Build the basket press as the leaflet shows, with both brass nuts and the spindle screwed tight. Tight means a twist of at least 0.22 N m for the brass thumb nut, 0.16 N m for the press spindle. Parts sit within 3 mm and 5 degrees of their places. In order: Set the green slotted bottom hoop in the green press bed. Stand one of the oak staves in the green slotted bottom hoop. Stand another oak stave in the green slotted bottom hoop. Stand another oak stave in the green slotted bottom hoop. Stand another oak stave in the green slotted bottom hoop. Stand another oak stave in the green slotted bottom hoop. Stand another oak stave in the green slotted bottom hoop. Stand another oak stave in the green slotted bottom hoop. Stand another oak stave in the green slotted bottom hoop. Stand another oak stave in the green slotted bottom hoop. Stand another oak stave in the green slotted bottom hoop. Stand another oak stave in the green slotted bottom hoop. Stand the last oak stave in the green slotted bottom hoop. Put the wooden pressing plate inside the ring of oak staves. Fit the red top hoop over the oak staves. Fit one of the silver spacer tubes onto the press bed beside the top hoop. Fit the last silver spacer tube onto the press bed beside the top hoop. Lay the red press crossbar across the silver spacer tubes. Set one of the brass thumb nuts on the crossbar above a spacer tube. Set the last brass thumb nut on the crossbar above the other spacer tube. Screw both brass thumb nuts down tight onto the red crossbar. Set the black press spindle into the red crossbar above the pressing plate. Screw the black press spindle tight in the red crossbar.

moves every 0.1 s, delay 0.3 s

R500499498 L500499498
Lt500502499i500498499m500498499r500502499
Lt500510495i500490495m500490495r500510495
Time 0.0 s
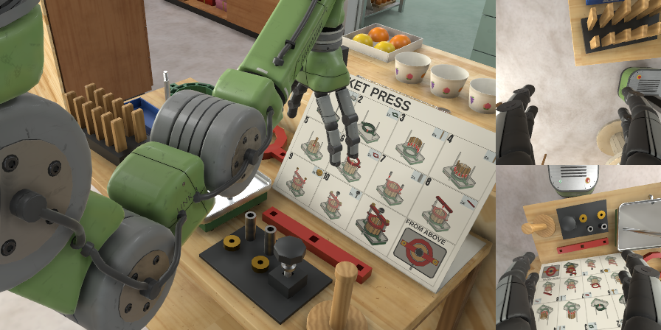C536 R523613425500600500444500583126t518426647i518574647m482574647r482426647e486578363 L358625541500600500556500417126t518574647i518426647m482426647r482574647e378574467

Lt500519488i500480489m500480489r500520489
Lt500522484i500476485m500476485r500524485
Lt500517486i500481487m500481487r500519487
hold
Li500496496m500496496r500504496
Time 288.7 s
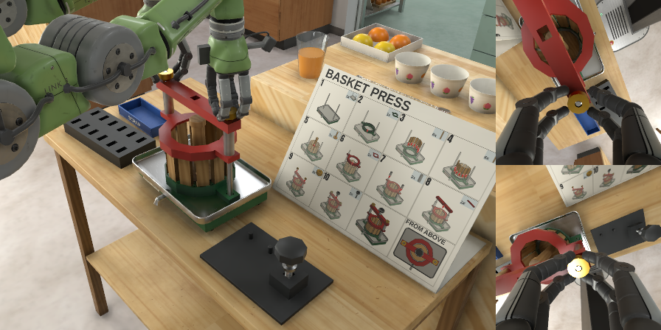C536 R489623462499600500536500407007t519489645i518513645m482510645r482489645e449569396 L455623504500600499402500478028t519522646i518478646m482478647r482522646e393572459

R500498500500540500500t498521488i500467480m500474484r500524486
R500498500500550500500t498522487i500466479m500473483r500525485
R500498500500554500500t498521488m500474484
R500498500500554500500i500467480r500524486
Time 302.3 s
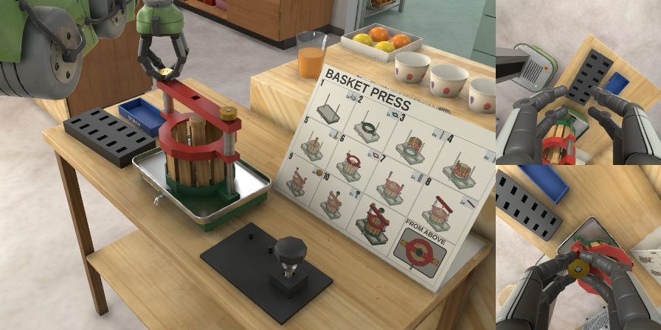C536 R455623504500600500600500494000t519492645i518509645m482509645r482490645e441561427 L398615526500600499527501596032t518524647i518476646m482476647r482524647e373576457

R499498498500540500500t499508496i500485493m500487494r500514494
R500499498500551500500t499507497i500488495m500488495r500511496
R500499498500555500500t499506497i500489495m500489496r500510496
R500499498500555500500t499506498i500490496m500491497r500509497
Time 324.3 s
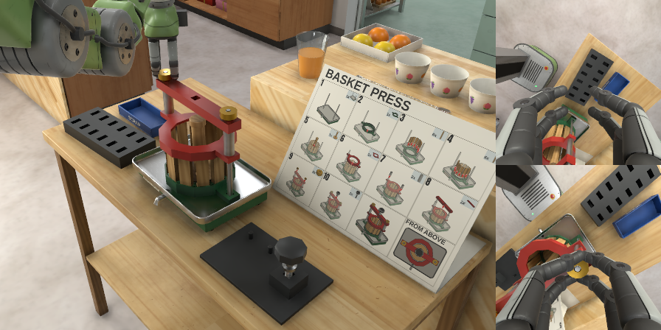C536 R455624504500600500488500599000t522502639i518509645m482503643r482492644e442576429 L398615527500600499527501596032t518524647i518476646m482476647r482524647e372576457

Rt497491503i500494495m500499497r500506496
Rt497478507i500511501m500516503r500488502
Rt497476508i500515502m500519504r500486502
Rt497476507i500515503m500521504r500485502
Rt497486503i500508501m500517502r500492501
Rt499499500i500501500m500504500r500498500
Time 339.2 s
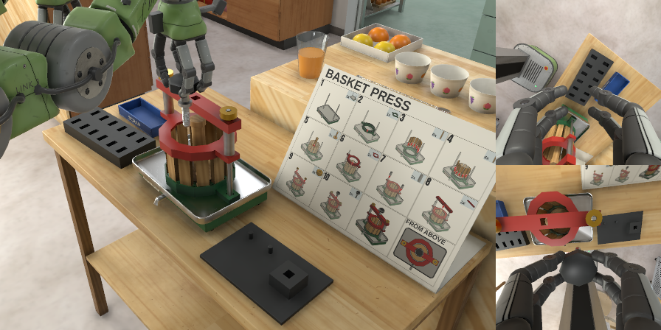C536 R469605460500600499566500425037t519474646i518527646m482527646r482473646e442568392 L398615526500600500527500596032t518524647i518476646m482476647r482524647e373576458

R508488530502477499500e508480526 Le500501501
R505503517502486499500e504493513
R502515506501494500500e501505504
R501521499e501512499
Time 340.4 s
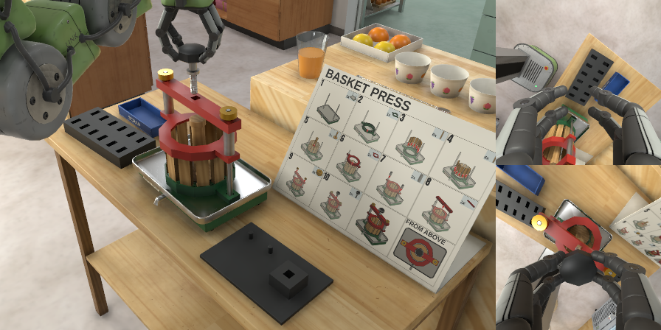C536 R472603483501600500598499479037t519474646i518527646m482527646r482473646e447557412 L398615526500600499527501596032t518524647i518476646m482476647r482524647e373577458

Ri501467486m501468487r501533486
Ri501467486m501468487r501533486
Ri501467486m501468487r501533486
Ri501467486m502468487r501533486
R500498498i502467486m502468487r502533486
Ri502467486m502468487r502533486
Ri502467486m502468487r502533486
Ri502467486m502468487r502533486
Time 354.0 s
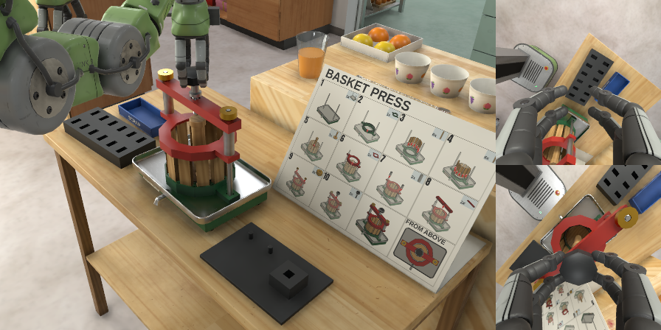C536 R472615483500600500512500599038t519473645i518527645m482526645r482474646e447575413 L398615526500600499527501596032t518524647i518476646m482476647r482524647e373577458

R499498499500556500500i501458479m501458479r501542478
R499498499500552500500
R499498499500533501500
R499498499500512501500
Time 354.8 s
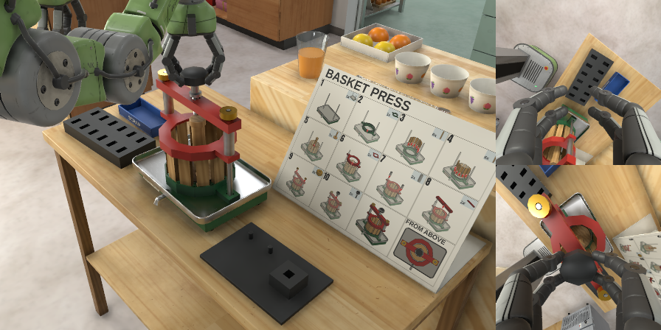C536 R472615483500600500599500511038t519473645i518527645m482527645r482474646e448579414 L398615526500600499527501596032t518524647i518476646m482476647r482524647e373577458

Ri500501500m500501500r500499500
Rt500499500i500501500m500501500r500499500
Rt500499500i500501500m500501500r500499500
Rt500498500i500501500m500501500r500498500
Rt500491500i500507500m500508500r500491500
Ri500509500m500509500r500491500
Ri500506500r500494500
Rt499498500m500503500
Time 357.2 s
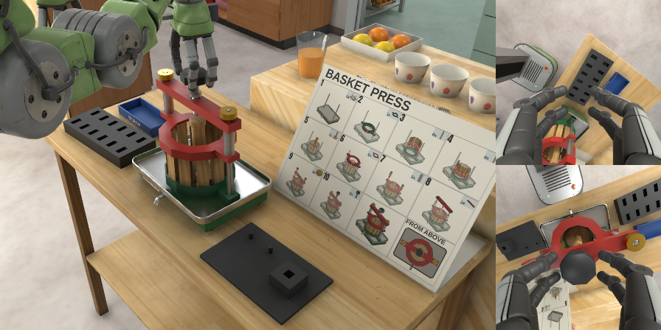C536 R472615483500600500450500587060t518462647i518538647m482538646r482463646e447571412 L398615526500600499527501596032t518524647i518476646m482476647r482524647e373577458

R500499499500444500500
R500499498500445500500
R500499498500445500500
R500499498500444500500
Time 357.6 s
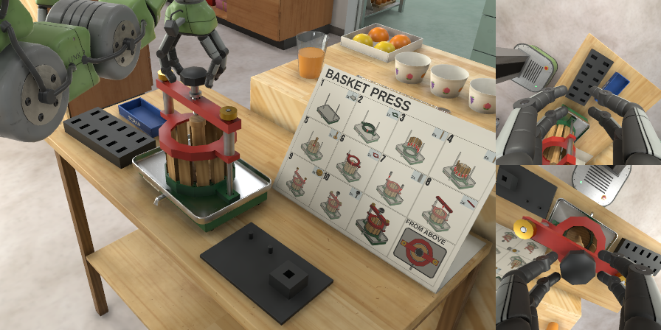C536 R472615483500600500402500522060t518462647i518538647m482538646r482463646e447568411 L398615526500600499527501596032t518524647i518476646m482476647r482524647e373577458

R500499499501444500500
R500499499501444500500
R500499498500445500500
R500499498500445500500
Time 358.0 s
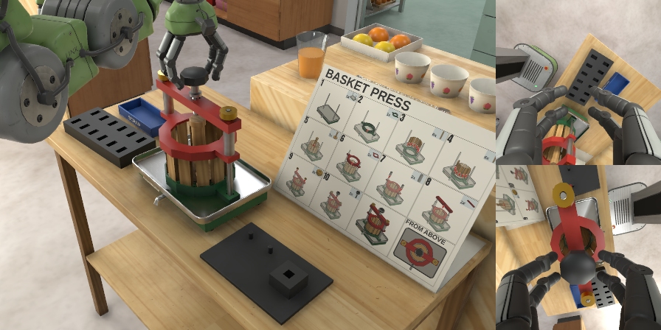C536 R472614483500600499418500443060t518462647i518538647m482538646r482463646e447564411 L398615526500600499527501596032t518524647i518476646m482476647r482524647e373577458

R500499498500444500500e500497500
R500500498500444500500
R499500498500444500500e500500500
R499499499501445500500
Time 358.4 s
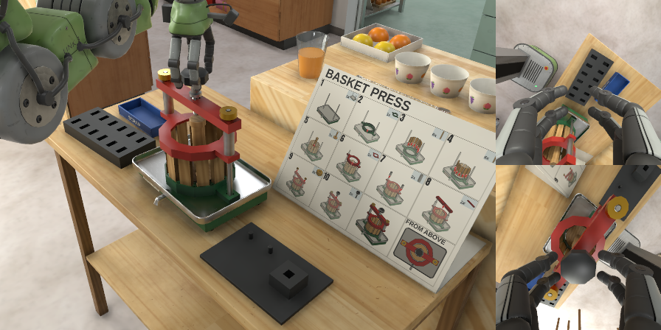C536 R472614483500600500487500401060t518462647i518538647m482538646r482463646e446560410 L398615526500600499527501596032t518524647i518476646m482476647r482524647e373577458

R500499499501457500500
R500499498500479500500
hold
hold
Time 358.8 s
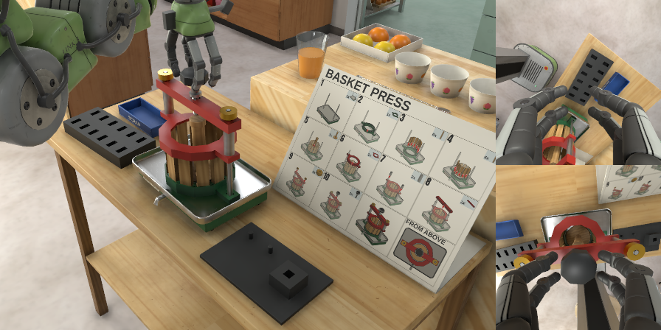C536 R472615483500600500564500423060t518462647i518538647m482538646r482463646e446559410 L398615526500600499527501596032t518524647i518476646m482476647r482524647e373577458

R500499499
Rt500506500i500494500m500495500r500505500
Rt500511500i500489500m500489500r500511500
Rt500512500i500488500m500488500r500512500
Rt500504499i500493498m500494499r500506499
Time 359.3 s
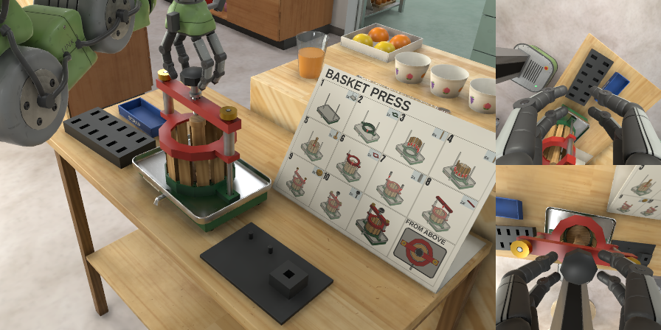C536 R472615483500600500577500437060t518462647i518538647m482538646r482463646e446558410 L398615526500600499527501596032t518524647i518476646m482476647r482524647e373577458

Rt500515496i500477493m500479494r500521494
Rt500527489i500461482m500462483r500537484
Rt500534484i500454475m500455476r500545476
Rt500531486i500456477m500458478r500542478
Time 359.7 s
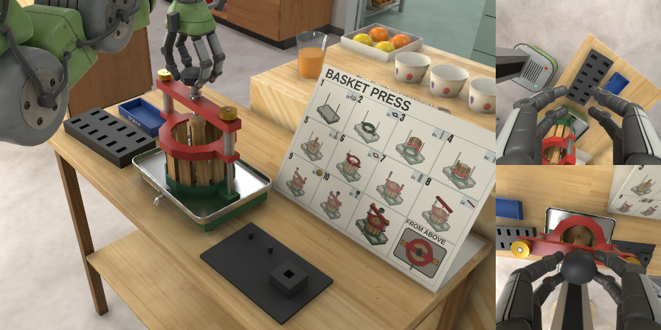C536 R472614483500600500577500436042t518471647i518530647m482529647r482472646e446558410 L398615526500600499527501596032t518524647i518476646m482476647r482524647e373577458

R500498498500504500500t500529487i500458479m500460480r500540480
R500498498500511500500t499527489i500460481m500461482r500538482
R500498498501525500500t499526489m500462482r500537482
R500498498501540500500i500461482m500463483r500536483
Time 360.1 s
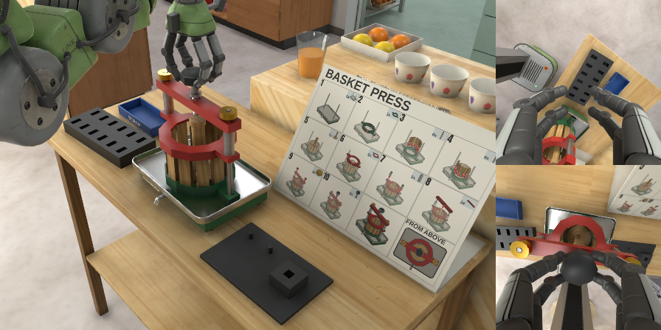C536 R472615483500600500577500436037t519474646i518527646m482526646r482474645e446558410 L398615526500600499527501596032t518524647i518476646m482476647r482524647e373577458

R500498498500550500500
R500498498500554500500
R500498498500554500500
R500498498500554500500
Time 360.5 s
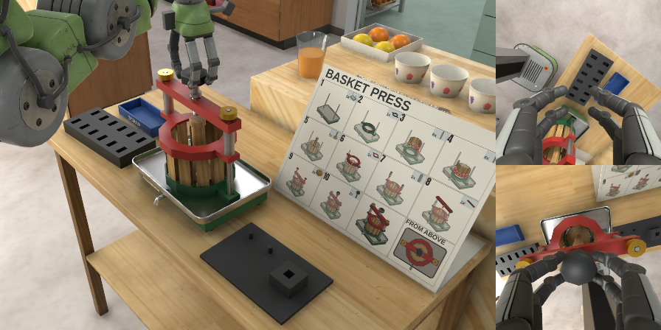C536 R472615483500600500541500409037t519474646i518527646m482526646r482474646e446561410 L398615526500600499527501596032t518524647i518476646m482476647r482524647e373577458

R500499498500554499500
R500498498500554499500
R499498498500554500500
R499499498500554500500
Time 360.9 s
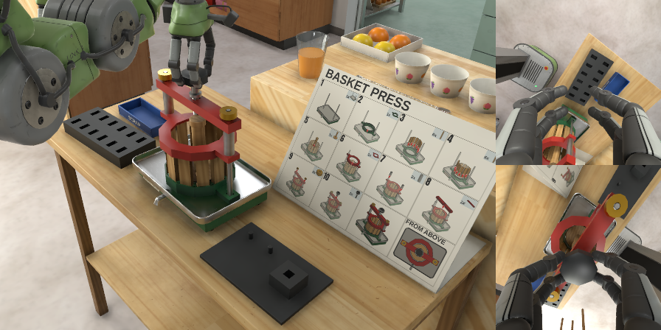C536 R472615483499600500463500407037t519474646i518527646m482527646r482474646e447565411 L398615527500600499527501596032t518524647i518476646m482476647r482524647e373577458

R499498498500554500500
R499498498500554500500
R499498498500554499500
R499498498500554499500
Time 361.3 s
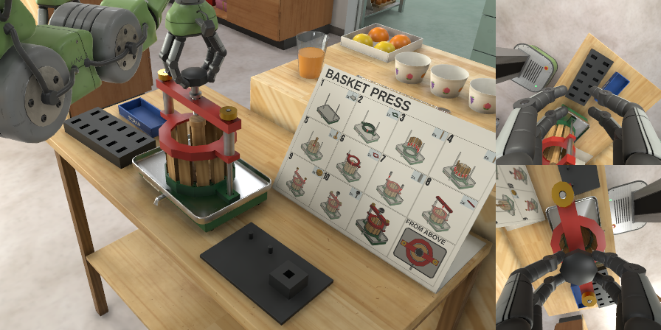C536 R472615483500600500407500462037t519474646i518527646m482526646r482474646e447569412 L398615526500600499527501596032t518524647i518476646m482476647r482524647e373577458

R499498498500554500500
R499498498500554500500e501504503
R499498498500554500500t499525490i501462483m501464484r501536484
R499499498500554500500e501500502
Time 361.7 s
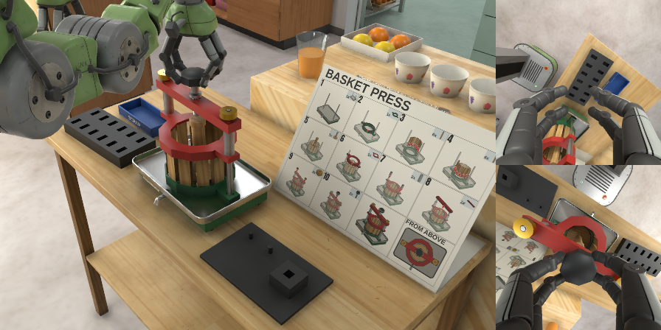C536 R472615483500600500409500541037t519474646i518527646m482526646r482474646e447574412 L398615526500600499527501596032t518524647i518476646m482476647r482524647e373577458

R499498498500554500500e500497502
R499498498500554500500e500497502
R499499499500554500500e501499503
R499499499500554500500e501499503
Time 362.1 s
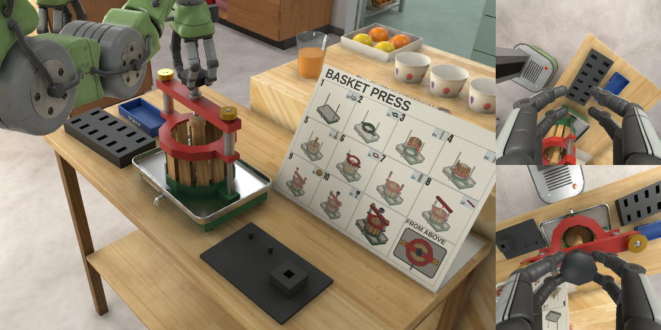C536 R472615483500600500466500594037t519474646i518527646m482527646r482474646e447576413 L398615526500600499527501596032t518524647i518476646m482476647r482524647e373577458

R499498499500554500500
R499499499500554500500
R499499499500554500500
R499498499500554500500
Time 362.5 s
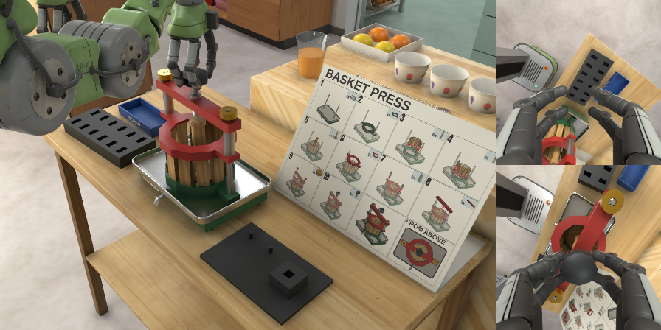C536 R472615483500600500544500590037t519474646i518527646m482527646r482474646e447576413 L398615526500600499527501596032t518524647i518476646m482476647r482524647e373577458

R499498499500543500500
R500498499500521500500e501499501 Le500501501
hold
Ri501462483m501464484r501536484
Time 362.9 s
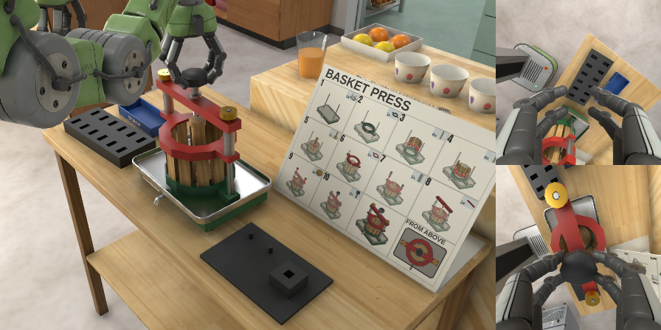C536 R472615483500600500595500532037t519474646i518527646m482527646r482474646e448579414 L398615526500600499527501596032t518524647i518476646m482476647r482524647e373577458

Rt499523491i501465485m501467486r501532486
Rt500512497i501481495m501482495r501517495
Rt500501500i500499500m500499500r500501500
Rt500499500i500501500m500501500r500499500
R499499499t500499500i500501500m500501500
Rt500499500i500501500m500501500r500499500
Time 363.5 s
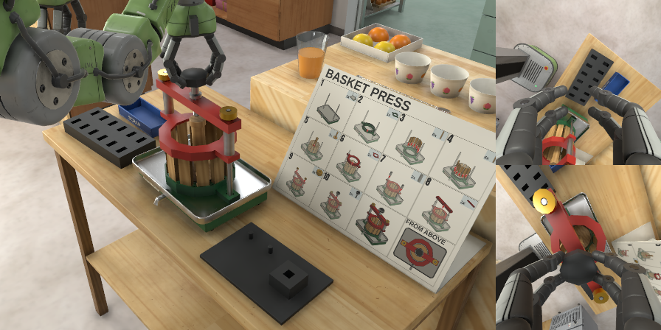C536 R472615483500600500598500522039t519473646i518528646m482527646r482473646e448579414 L398615526500600499527501596032t518524647i518476646m482476647r482524647e373577458

Rt500498500i500502500m500502500r500499500
Rt500491500i500508500m500508500r500491500
Ri500509500m500510500r500489500
Ri500506500m500507500r500492500
Rt499498500m500503500r500497500
R500499498500498500500
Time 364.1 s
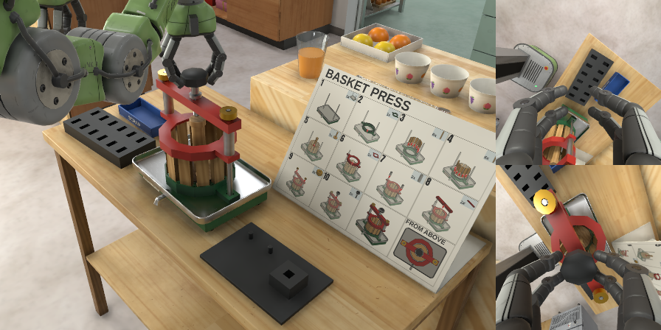C536 R472615483500600500597500522048t519468646i518532647m482532646r482469646e448579414 L398615526500600499527501596032t518524647i518476646m482476647r482524647e373577458

R500499498500493500500
R500499498500480500500
R500500498500464501500
R500500498500453501500
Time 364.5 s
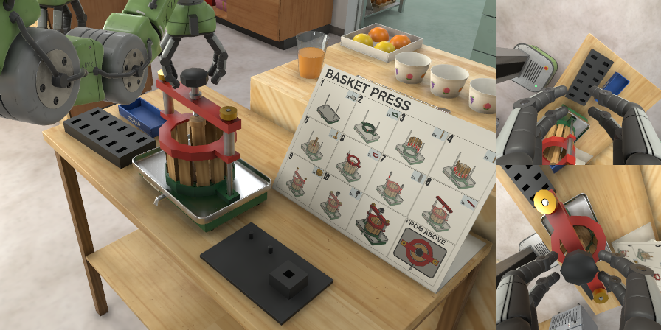C536 R472615483500600500597500523060t518462646i518538647m482538646r482462646e448579414 L398615526500600499527501596032t518524647i518476646m482476647r482524647e373577458

R500499498501449500500
R500499498501448500500
R500500498500448500500
R500499499500448500500
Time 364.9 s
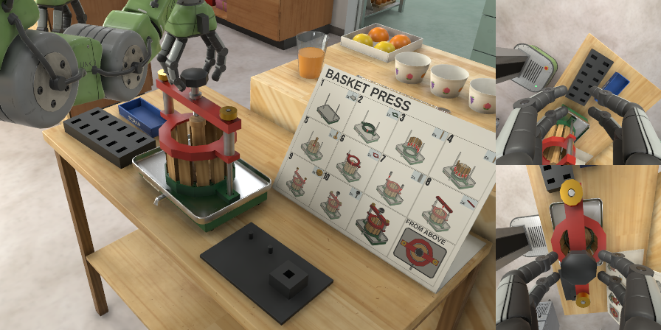C536 R472615483500600499576501565060t518462646i518538647m482538646r482462646e448577414 L398615526500600499527501596032t518524647i518476646m482476647r482524647e373577458

R499499499500449500500
R500499498500449500500
R500499498500449500500
R500500498500448500500
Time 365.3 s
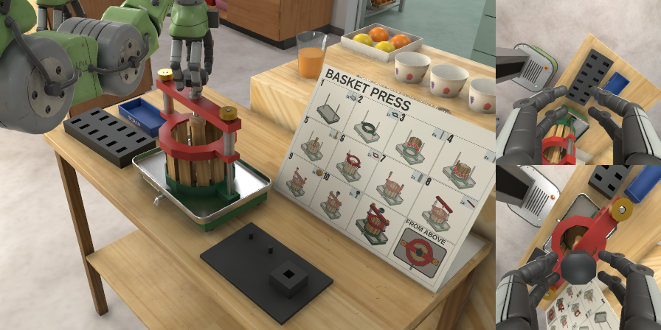C536 R472615483500600500508500600060t518462646i518538647m482538646r482462646e447574413 L398615526500600499527501596032t518524647i518476646m482476647r482524647e373577458

R500500498500448500500
R500499499500449500500
R500499499500449500500
R500499498500449500500
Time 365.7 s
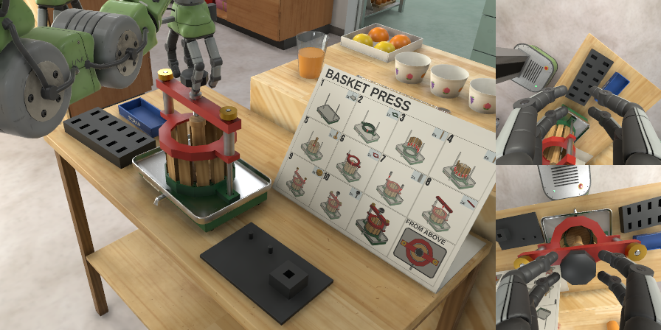C536 R472615483500600500436500577060t518462646i518538647m482538646r482462646e447571412 L398615526500600499527501596032t518524647i518476646m482476647r482524647e373577458

R500499498500448500500
R500499498500448500500
R499499499500449500500
R499499499501449500500
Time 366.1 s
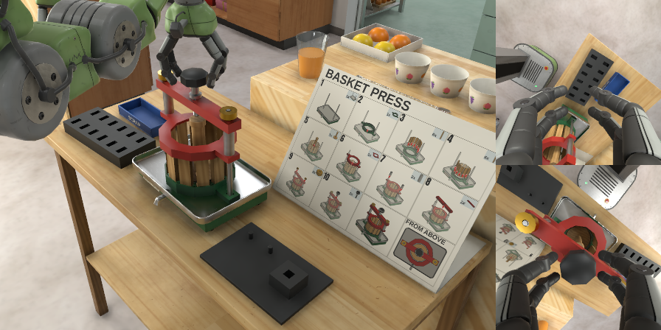C536 R472615483500600500401500512060t518462646i518538647m482538646r482462646e447568411 L398615526500600499527501596032t518524647i518476646m482476647r482524647e373577458

R500499498501448500500
R500499498500448500500
R500499498500449500500
R500499499500449500500
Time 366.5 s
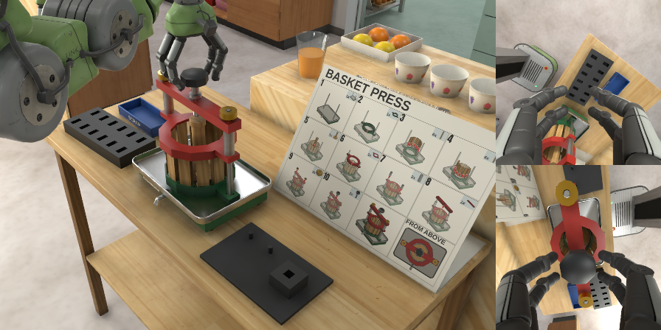C536 R472615483500600500420500439060t518462646i518538647m482538646r482462646e447564411 L398615526500600499527501596032t518524647i518476646m482476647r482524647e373577458

R500500498500449500500
R500499499501460500500
R500499498500480500500
R500499498500495500500
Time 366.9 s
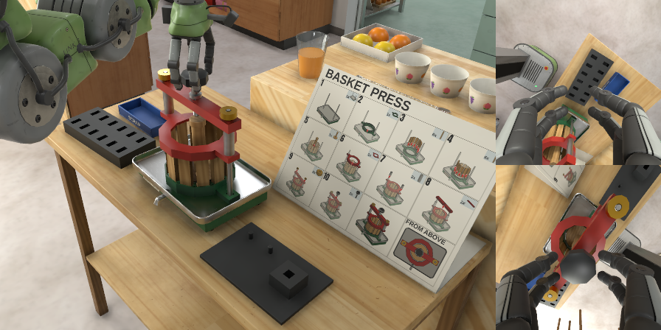C536 R472615483500600500485500401060t518462646i518538647m482538646r482462646e446561410 L398615526500600499527501596032t518524647i518476646m482476647r482524647e373577458

hold
hold
Rt500505500i500494500m500494500r500506500
Rt500511500i500489500m500489500r500511500
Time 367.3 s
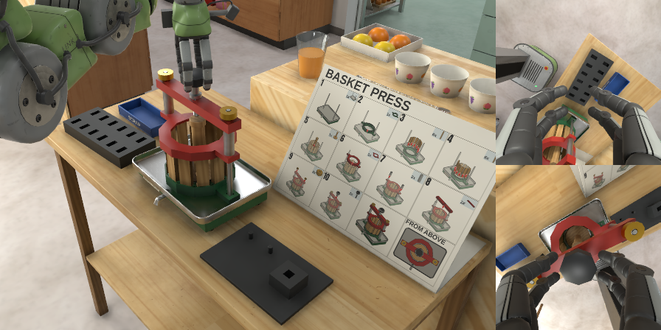C536 R472615483500600500522500402060t518462646i518538647m482538646r482462646e446559410 L398615526500600499527501596032t518524647i518476646m482476647r482524647e373577458

Rt500512500i500488500m500488500r500512500
Rt500503499i500494499m500494499r500506499
Rt500514496i500479494m500480494r500520494
Rt500527489i500462483m500463484r500536484
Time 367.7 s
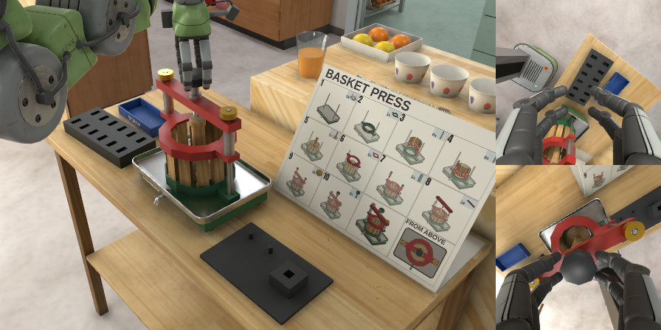C536 R472615483500600500522500402045t518470646i518531647m482531646r482469646e446559410 L398615526500600499527501596032t518524647i518476646m482476647r482524647e373577458

Rt500534485i500454475m500455477r500545477
Ri500455476m500457477
R500498498500504500500r500543478
R500498498500512500500t500531486i500456477m500458478r500542478
R500498498500525500500r500542479
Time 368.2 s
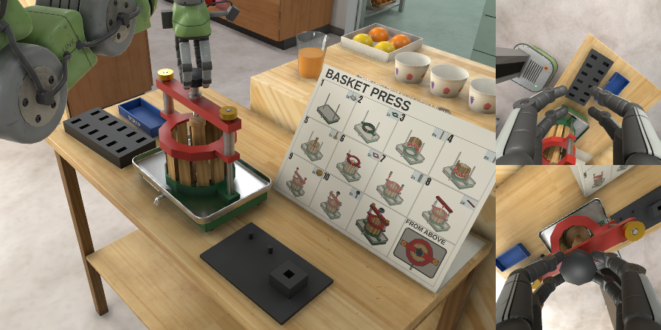C536 R472615483500600500521500402038t519473645i518527646m482526645r482474645e446559410 L398615526500600499527501596032t518524647i518476646m482476647r482524647e373577458

R500498498501539499500
R500498498501549499500t499530487i500457478m500459479r500541479
R500498498500553500500
R500498498500553500500
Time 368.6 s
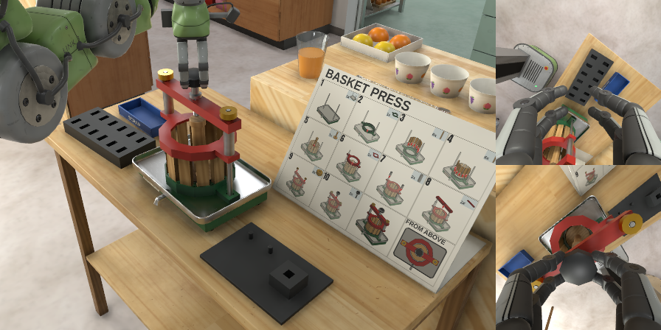C536 R472615483500600499503499400037t519474645i518527646m482526645r482474645e446560410 L398615526500600499527501596032t518524647i518476646m482476647r482524647e373577458

R500498498500552500500
R500499498500552500500
R500499498500553500500
R499498498500553499500
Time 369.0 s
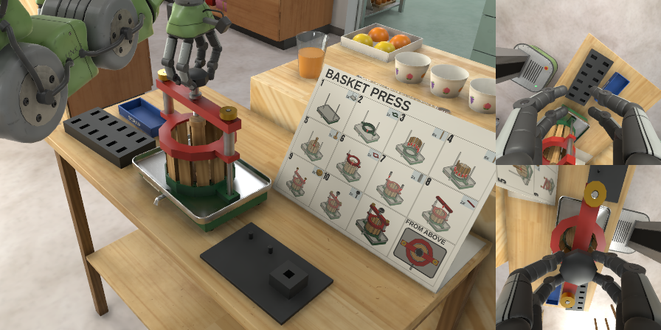C536 R472616483500600500433500425037t519474645i518527646m482526645r482474645e446565410 L398615527500600499527501596032t518524647i518476646m482476647r482524647e373577458

R499498498500553500500
R499499498500553500500
R499499498500552500500
R499498498500552500500
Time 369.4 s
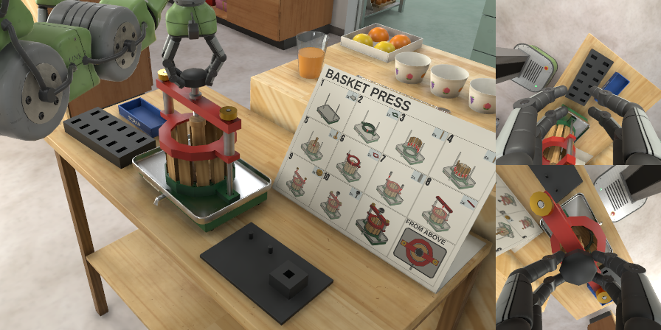C536 R472616483500600500400500494037t519474645i518527646m482526645r482474645e447569411 L398615526500600499527501596032t518524647i518476646m482476647r482524647e373577458

R499498498500553500500
R499499498500553500500
R499499498500553500500
R499498498500553500500
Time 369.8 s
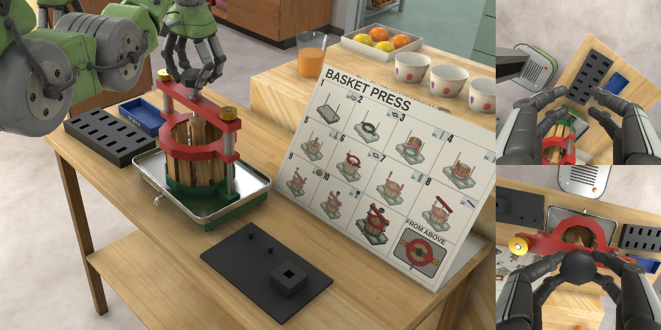C536 R472616483500600500425500566037t519474645i518527646m482526645r482474645e447573412 L398615526500600499527501596032t518524647i518476646m482476647r482524647e373577458

R499499498499552500500
R499499498500552500500i501457478m501459480r501541480
R499498498500553500500
R499499498500553500500i501457478m501460480r501541480
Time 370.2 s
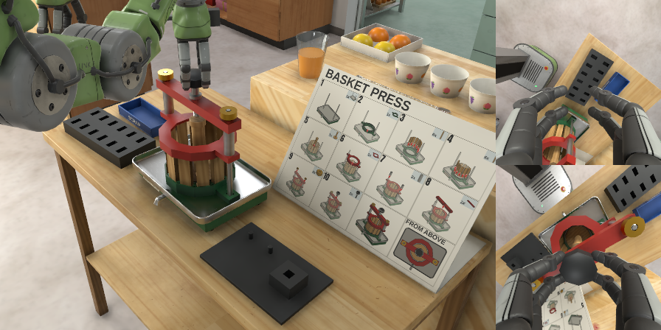C536 R472616483500600500495500600037t519474645i518527646m482526645r482474645e447577413 L398615526500600499527501596032t518524647i518476646m482476647r482524647e373577458

R499499499500552500500t499529488i501457478m501459480r501541480
R499498499500552500500i501458478m501460480r501541480
R499499499500553500500i501457478m501460480r501541480
R499499499500541500500i501457478m501460480r501541480
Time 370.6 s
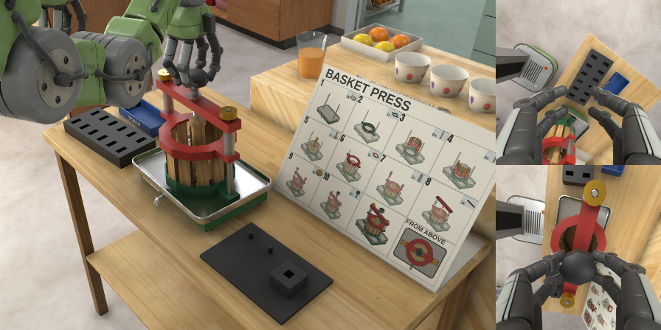C536 R472616483500600500567500575037t519474645i518527646m482526645r482474645e448581414 L398615526500600499527501596032t518524647i518476646m482476647r482524647e373577458

R499498499500520500500i501458478m501460479r501541479
Ri501457478m501459480r501541480
Ri501457478m501459480r501541480
Ri502457478m502459480r502541480
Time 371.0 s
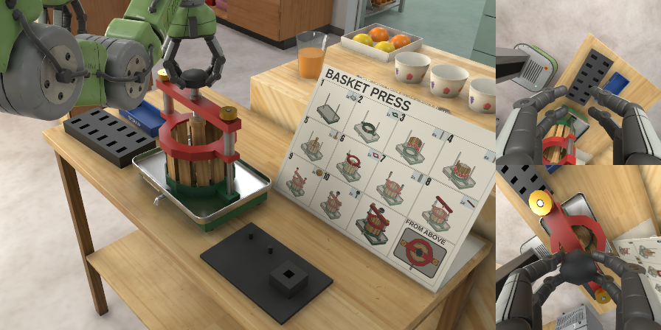C536 R472616483500600500599500512037t519474645i518527646m482526645r482474645e448581415 L398615526500600499527501596032t518524647i518476646m482476647r482524647e373577458

Rt499515495i501476492m501478492r501522492
Rt499500500i500499500m500499500r500501500
Rt500499500i500501500m500501500r500499500
Rt500499500i500501500m500501500r500499500
Rt500499500i500501500m500501500r500499500
Rt500498500i500501500m500501500r500498500
Rt500491500i500508500m500508500r500491500
Ri500510500m500510500r500489500
